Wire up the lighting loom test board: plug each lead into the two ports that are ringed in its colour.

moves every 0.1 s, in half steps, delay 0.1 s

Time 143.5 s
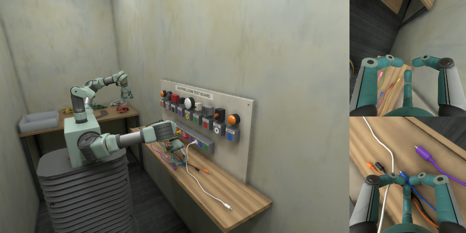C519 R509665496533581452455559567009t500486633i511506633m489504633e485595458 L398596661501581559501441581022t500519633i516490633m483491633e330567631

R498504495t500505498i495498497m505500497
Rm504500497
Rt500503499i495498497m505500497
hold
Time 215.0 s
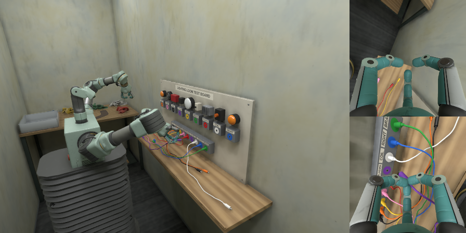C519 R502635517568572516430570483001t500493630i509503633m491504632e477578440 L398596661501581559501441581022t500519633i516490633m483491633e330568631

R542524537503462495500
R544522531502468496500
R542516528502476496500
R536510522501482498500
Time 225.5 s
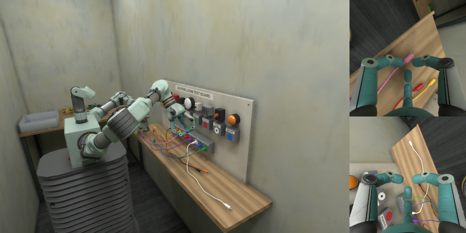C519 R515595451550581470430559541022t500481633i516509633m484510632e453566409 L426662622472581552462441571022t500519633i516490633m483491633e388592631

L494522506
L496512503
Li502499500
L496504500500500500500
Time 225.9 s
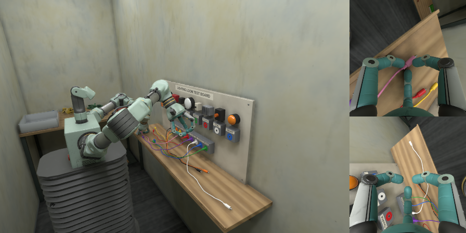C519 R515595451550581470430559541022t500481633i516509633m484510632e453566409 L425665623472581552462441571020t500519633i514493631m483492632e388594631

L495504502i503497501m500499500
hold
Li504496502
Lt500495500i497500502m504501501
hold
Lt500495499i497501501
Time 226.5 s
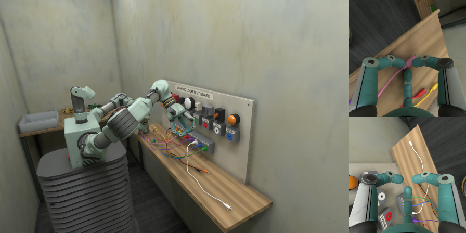C519 R515596451550581470430559541022t500481633i516509633m484510632e453566409 L425665623472581552462441571016t500516633i513493633m485493633e387594632

Lt500495500i496502500m505502500
Lt500495500i495502500m505502500
Lt500501500m505502500
L497504501500500500500i498501500m501500500
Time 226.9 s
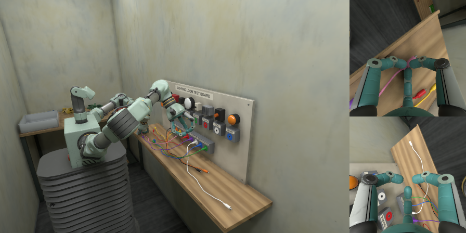C519 R515595451551581470430559541022t500481633i516509633m484510632e453566409 L425665623472581552462441571009t500513633i510494633m489494634e388594631

Lt500497497i496502496m505502496
Li496502496m505502496
hold
Lt500497500
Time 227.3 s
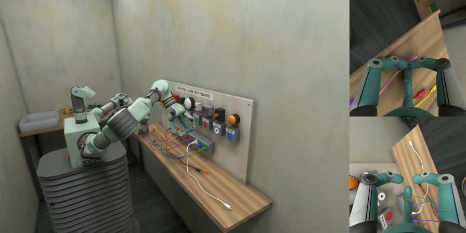C519 R515595451550581470430559541022t500481633i516509633m484510632e453566409 L425665623472581552461441571005t500511630i509496632m490495632e388594632

Lt500499501
L497504501i496501497
hold
hold
L497506501
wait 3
L496502503
L496492503
L496474503t500500503i495501497m505501497
L497458501
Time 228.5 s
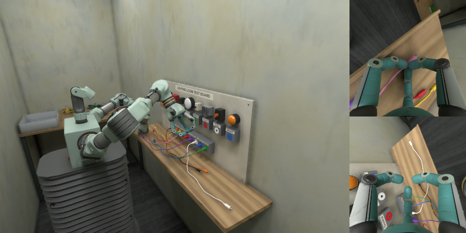C519 R515596451550581470430559541022t500481633i516509633m484510632e453566409 L425665623472581552462441571005t500511630i509495632m490495632e387594631

L496448498t500499501i494502496m506502496
L496456498t500496497i493503496m507503496
L498472499t500495496i492504495m508503495
Lt500495497m508504495
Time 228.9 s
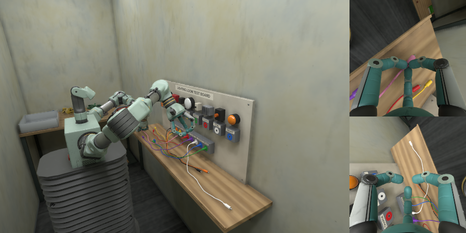C519 R515595451551581470431559541022t500481633i516509633m484510632e453566409 L425657623472581552462441571005t500510631i509496632m490495632e386588631

Lt500496498i491504494m509504494
L497498501i490504494
Lt500496499i489505493m511504493
L498494499500502500500t500496498i489505492m511505492
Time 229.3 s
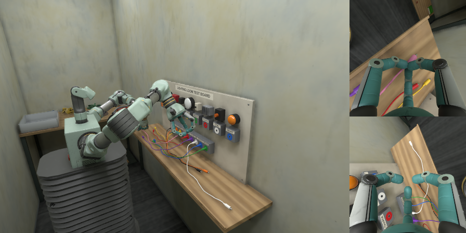C519 R515595451550581470430559541022t500481633i516509633m484510632e453566409 L425656623472581552462441571002t500508630i508497632m491497632e386588630

L498488499500506500500t500495498m512505492
L501476498502512501500i488505491m512505491
L503464495502520501500
L504450493504528502500
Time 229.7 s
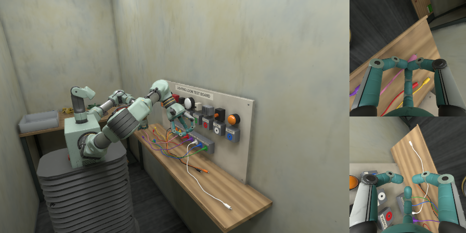C519 R515595451550581470430559541022t500481633i516509633m484510632e453566409 L425654623474581553465441573001t500507630i508496633m491497633e385585630

L505438491504536500500
L506430489504540500500
L508426490504542500500
L511428488504542502500
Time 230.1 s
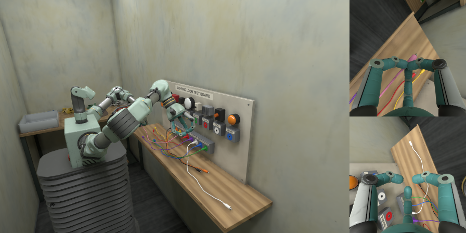C519 R515595451550581470430559541022t500481633i516509633m484510632e453566409 L427643621486579560482439577001t500507630i508496633m491497633e381576628

L517434486504542500500
L525442479504542500500
L532448474504542500500
L540454469504542500500
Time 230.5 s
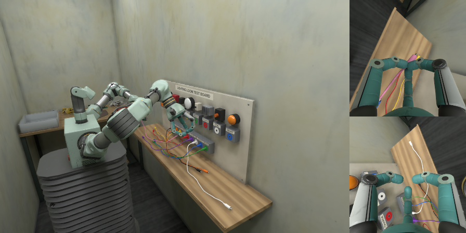C519 R515595451550581470430559541022t500481633i516509633m484510632e453566409 L431632618502577563502437577001t500507630i508496633m491497633e378569625

L543460467505542498500
L544462465505542498500
L546462466505542498500
L547462464504542497500
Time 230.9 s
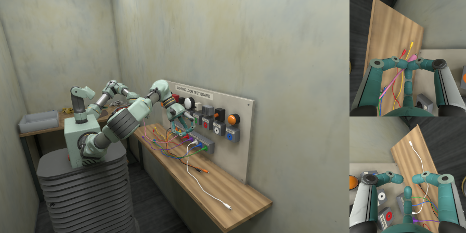C519 R515595451550581470430559541022t500481633i516509633m484510632e453566409 L440625612519575563522434572001t500507630i508496633m491497633e379566622

L546464466504542497500
L546462466504542497500
L545460468504542497500
L544454469503542495500
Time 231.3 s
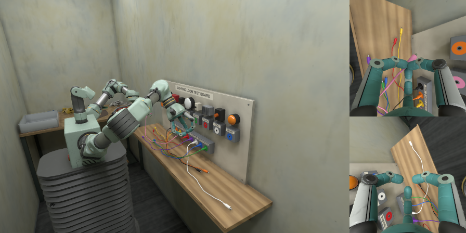C519 R515595451550581470430559541022t500481633i516509633m484510632e453566409 L449619606535573558539432562001t500507630i508496633m491497633e379564621

L541452470503542495500
L539450474503542495500
L538448477505544496500
L541454488502540496500
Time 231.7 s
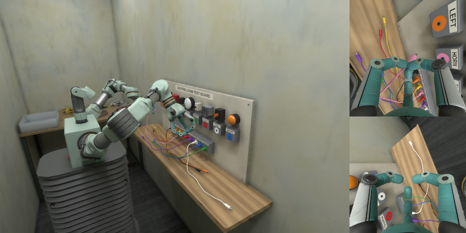C519 R515595451550581470430559541022t500481633i516509633m484510632e453566409 L457612601549572550550430551001t500507630i508496633m491497633e378564621

L544464499502536496500
L544478511502530496500
L543490517502522496500
L533496518501514498500
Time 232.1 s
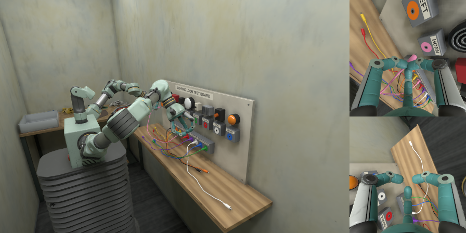C519 R515595451550581470430559541022t500481633i516509633m484510632e453566409 L466605600561570537560428536001t500507630i508496633m491497633e377568624

L522498514
L511498508
L504498505
L504498502
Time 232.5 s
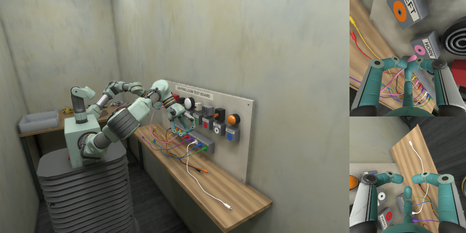C519 R515595451550581470430559541022t500481633i516509633m484510632e453566409 L471605602563569535561428533001t500507630i508496633m491497633e378569625

hold
hold
hold
hold
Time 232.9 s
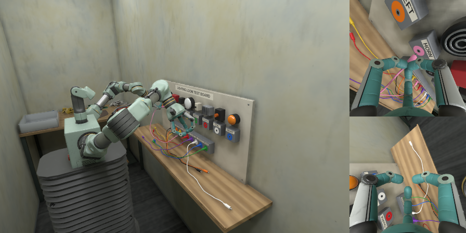C519 R515595451550581470430559541022t500481633i516509633m484510632e453566409 L472605602563569535561428533001t500507630i508496633m491497633e379569625

hold
L505498507500502500500
L514498512
L517502511
L513506505
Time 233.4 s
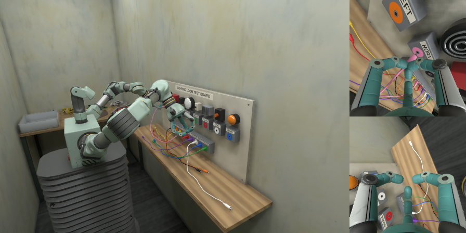C519 R515595451550581470430559541022t500481633i516509633m484510632e453566409 L474605603563569534562428532001t500507630i508496633m491497633e380570625

L510508499
L508508498498500499500
L507504499
L505500503
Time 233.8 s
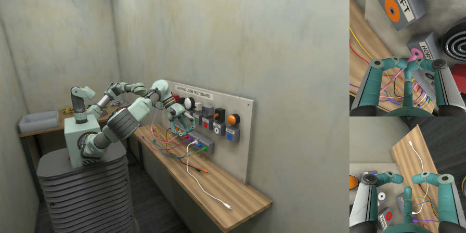C519 R515595451550581470430559541022t500481633i516509633m484510632e453566409 L476607603563570534561428533001t500507630i508496633m491496633e381571625

L503496506
L504494509
hold
L503496506
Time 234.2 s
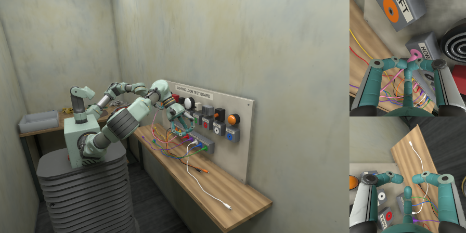C519 R515595451551581470431559541022t500481633i516509633m484510632e453566409 L476606604563570534562428533001t500506630i508496633m491496633e382571625

hold
hold
L506498506
L513496509
L518494512
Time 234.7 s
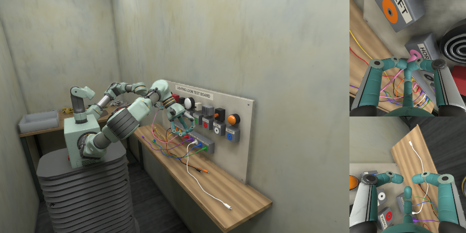C519 R515595451551581470431559541022t500481633i516509633m484510632e453566409 L477606604563570533562429533001t500506630i508495633m491495633e382572624

L523494517
L523498517
L519500515
L505504507
